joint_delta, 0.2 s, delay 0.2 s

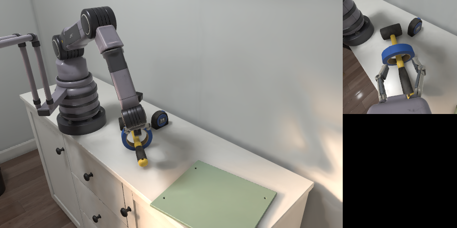R joints 52 63 89 23 74 8, 281 -243 114, -10 74 -66, 98 20 8, 59. Camera 441 -1123 644, -4 88 -47, 100 3 -3

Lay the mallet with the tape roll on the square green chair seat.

R484596381454597534500
